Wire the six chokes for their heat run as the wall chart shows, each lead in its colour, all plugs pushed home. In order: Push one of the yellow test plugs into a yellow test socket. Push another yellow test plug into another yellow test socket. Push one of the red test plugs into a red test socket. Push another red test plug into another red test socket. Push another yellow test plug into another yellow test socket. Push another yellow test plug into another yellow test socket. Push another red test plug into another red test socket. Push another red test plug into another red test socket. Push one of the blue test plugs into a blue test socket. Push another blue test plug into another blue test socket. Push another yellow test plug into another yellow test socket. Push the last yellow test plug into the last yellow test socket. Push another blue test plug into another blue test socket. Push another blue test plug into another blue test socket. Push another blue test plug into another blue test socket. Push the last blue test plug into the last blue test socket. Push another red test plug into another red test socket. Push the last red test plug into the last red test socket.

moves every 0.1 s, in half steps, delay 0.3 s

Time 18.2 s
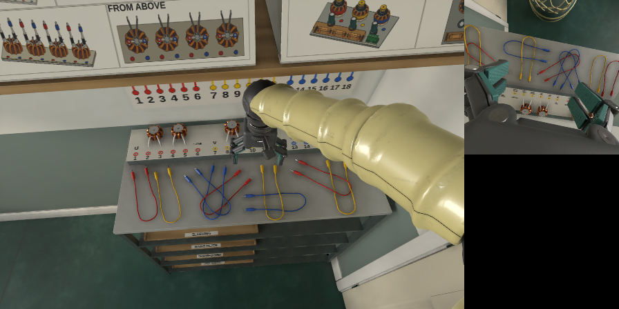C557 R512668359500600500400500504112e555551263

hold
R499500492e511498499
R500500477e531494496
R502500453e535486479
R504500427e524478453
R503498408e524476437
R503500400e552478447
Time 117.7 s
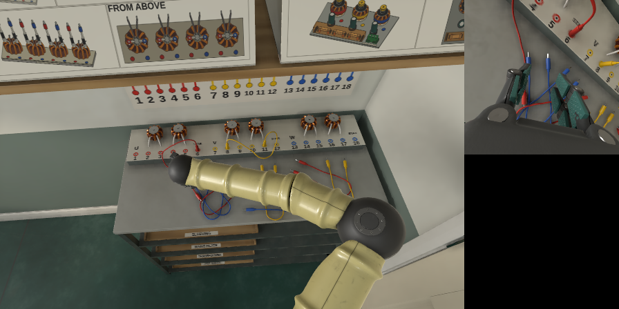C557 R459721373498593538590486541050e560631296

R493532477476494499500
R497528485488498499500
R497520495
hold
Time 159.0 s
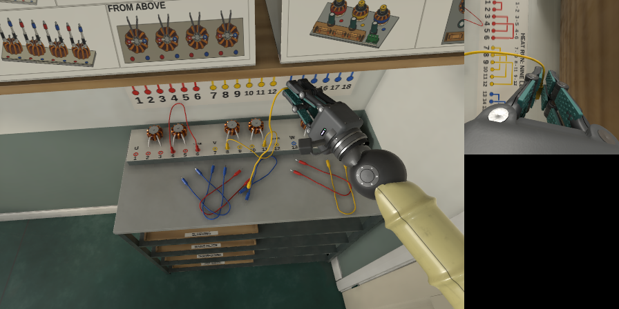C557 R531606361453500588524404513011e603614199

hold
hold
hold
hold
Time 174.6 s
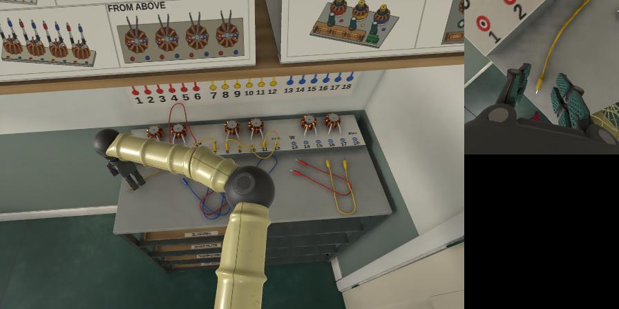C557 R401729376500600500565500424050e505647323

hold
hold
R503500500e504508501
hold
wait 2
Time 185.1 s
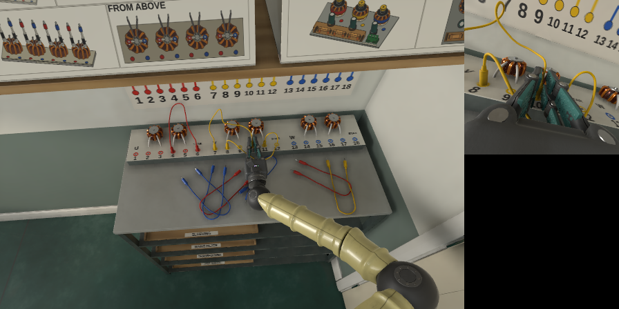C557 R514724410494498600600500506011e590671274

R501498496
R499498482497500500500
R501494460
R503482426
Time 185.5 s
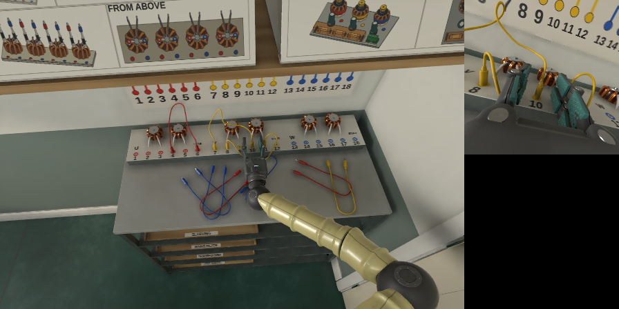C557 R514724410494498600600500506050e590671274

R504470398
R508464384
R511466389496500505500
R520478419485502519500
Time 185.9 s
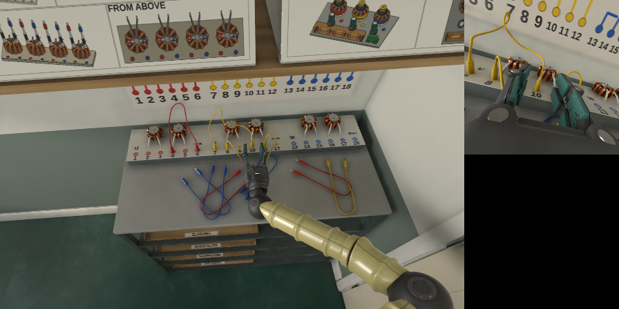C557 R514722401494500600600500506050e594669268

R528488455474506533500
R530498481469512539500
R529500492466518540500
R530502498467522538500
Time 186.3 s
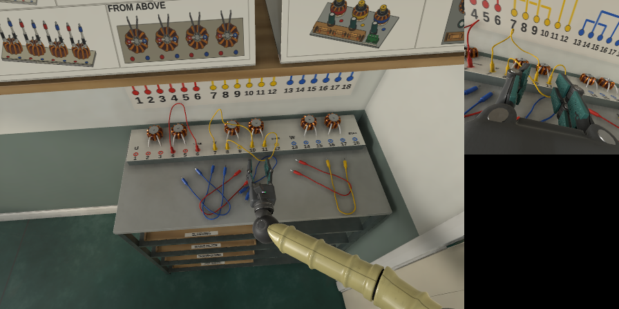C557 R518715378495507600599510504050e604665250

R528502500467526538500
R530504501469528536500
R529504502470530535500
R530506504470532535500
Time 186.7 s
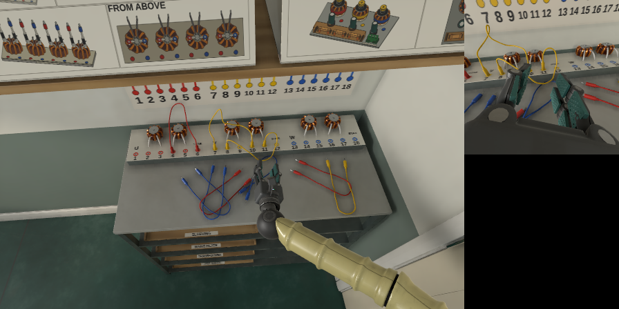C557 R525716376503530595592537485050e606659244

R530504504470534535500
R529504505471534533500
R529506505470536532500
R529506505470536532500
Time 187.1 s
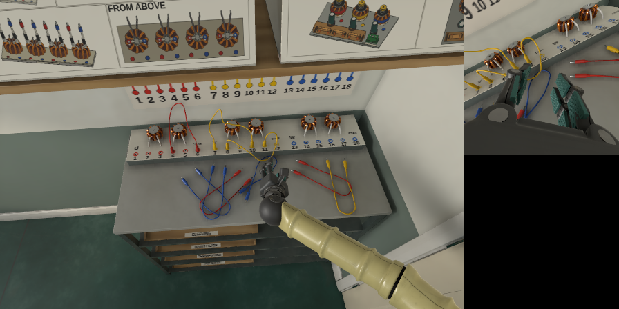C557 R532717377512552584573553456050e605653246

R529504505471536533500
R529506505471534533500
R529506505471536530500
R526506505471536530500
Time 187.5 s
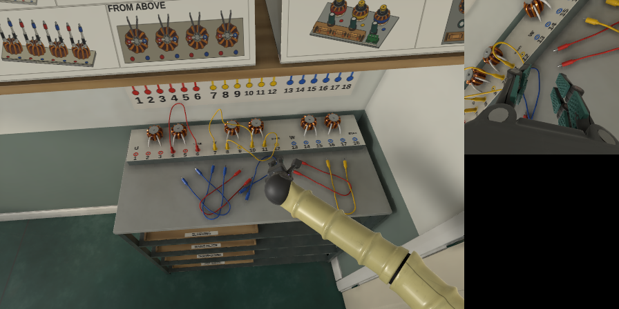C557 R538718378516570569547556432050e603649249

R525504507471536530500
R526504505470538528500
R525506504470540525500
R523508506470540522500
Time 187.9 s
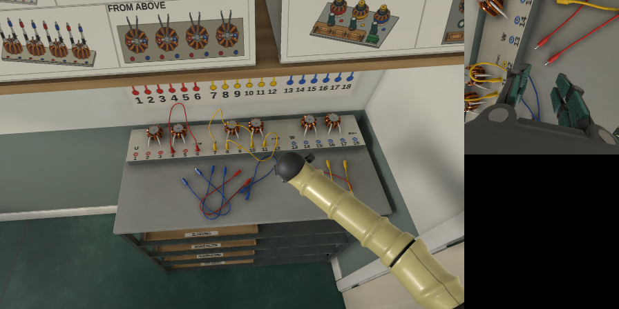C557 R545720379512588545509544411050e600646253

R525506507470540519500e480506538
R529506508468542515500e477508543
R535512510469540511500
R538524513478530505500
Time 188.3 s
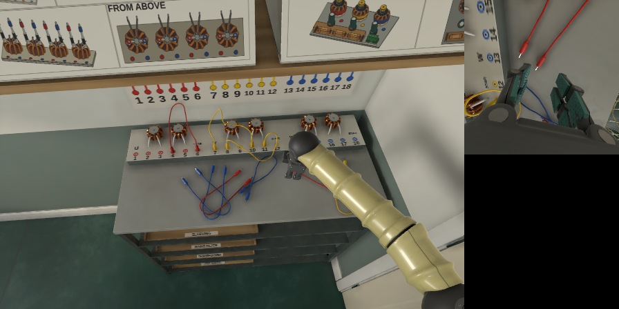C557 R550722381504598521476522406050e597646259

R537530511489518501500
R523524506
R509516502
R500508500
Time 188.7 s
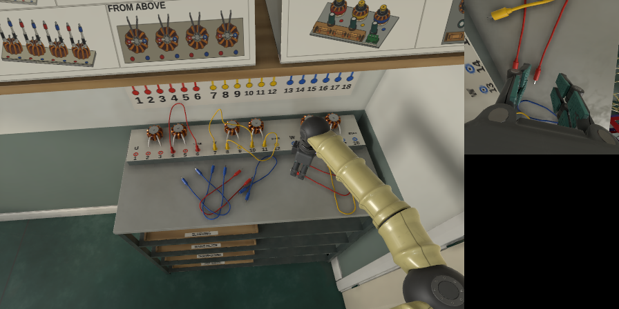C557 R558726383500600502451501413050e592648268

hold
hold
R500502500498500499480
R503518500497498500500
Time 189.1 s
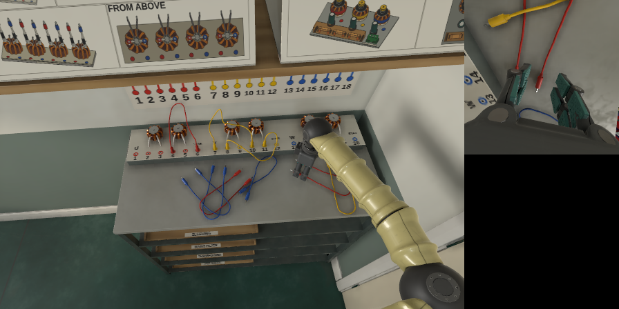C557 R560729383500600501450501414050e591650269

R506536499497496500500
R506538499
R501530498
R498514499
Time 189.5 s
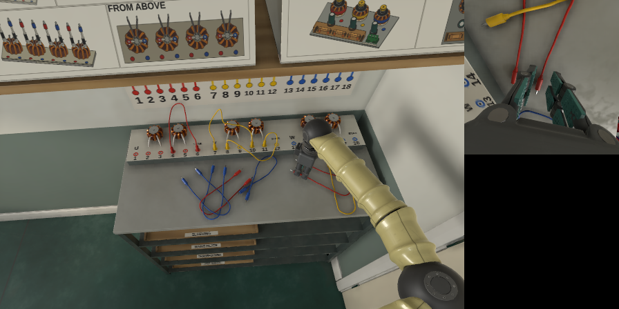C557 R561732383500600500451500413030e591650270

hold
hold
hold
R499502502
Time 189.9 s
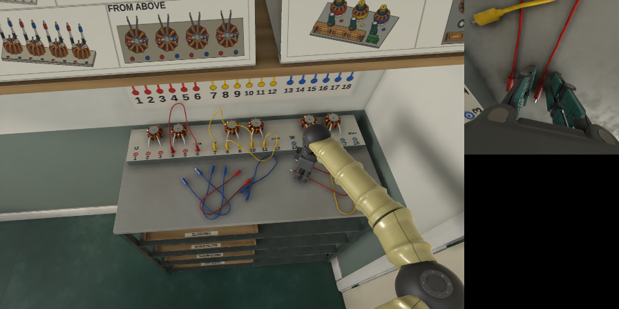C557 R562737383500600499451499413030e591653271

R499504502
R498506499
R498500499
hold
hold
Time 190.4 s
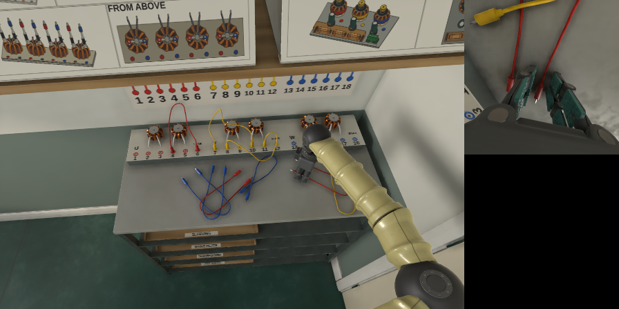C557 R562737383500600499451500413030e591653271

hold
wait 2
R499500502500500500478
hold
hold
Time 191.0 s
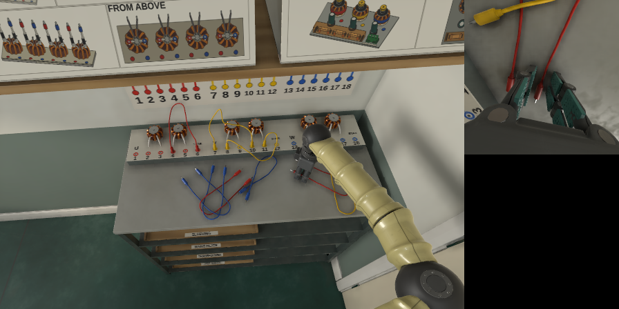C557 R562737383500600499451500413030e591653271

R498498499
hold
R498498499500500500496
R500490500
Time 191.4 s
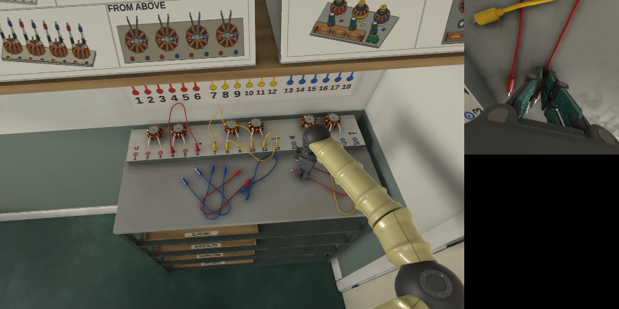C557 R562737383500600499451500413011e591653271

R500476500
R501450498501498498500
R507422495504494498500
R517406488511488499500
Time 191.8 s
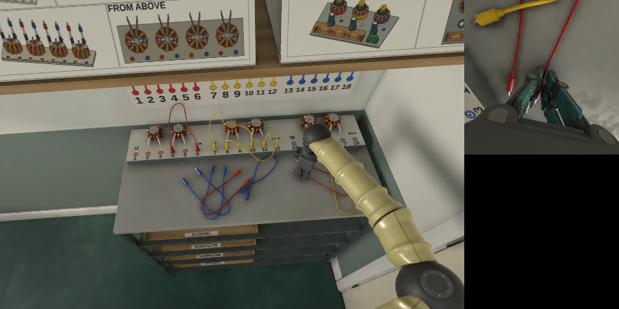C557 R562736383500600499451499413010e591652270

R528406481519478495500
R533414480527470491500
R531422484530466488500e539494421
R528426484532464485500e538500420
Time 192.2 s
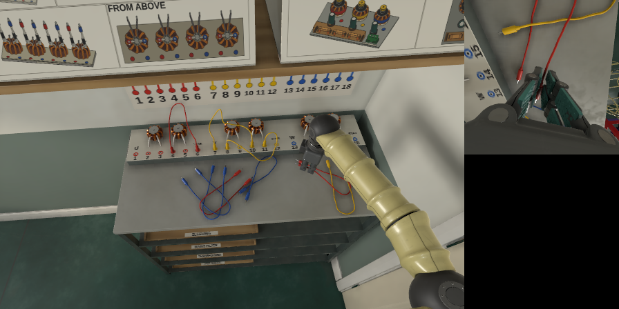C557 R565719382501600506457506410010e593646265

R528428484534464483500
R530426485533466480500
R528426484533468478500
R525426484533470475500
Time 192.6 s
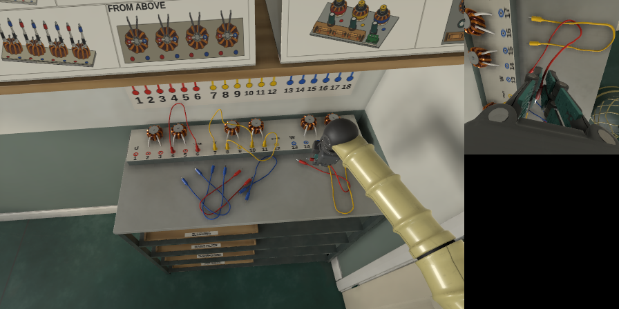C557 R571702378506595530483530406010e602643249

R525424484531472474500
R524422486532472472500
R520420488532474469500
R517418488532478466500
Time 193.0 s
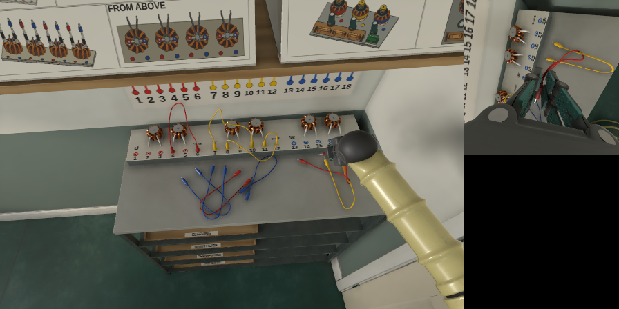C557 R577688375511585551509551414010e608644232

R514418488530480465500
R513416490531482464500
R510414490530486462500
R507412491530488462500
